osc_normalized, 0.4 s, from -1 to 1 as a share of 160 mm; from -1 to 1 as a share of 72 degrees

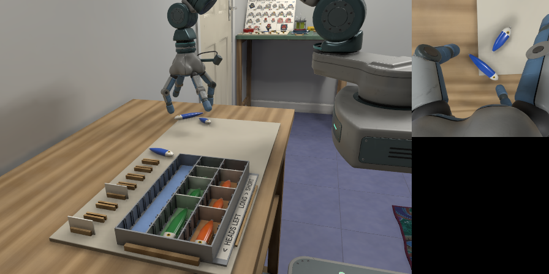R 581 -157 46, -6 6 -100, 73 68 0, 110, tips 0 -64 158, 124 0 138, 0 64 157, -124 0 139. Base. Camera 235 796 370, 28 -88 -39, -96 -29 -4

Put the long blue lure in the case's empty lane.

[0.009, 0.017, -0.024, 0.000, 0.000, 0.005, -0.37, 0.000, 0.000, 0.000, 0.000, 0.000, 0.000, 0.000, 0.000, 0.000, 0.000, 0.000, 0.000, 0.000, 0.000, 0.000]
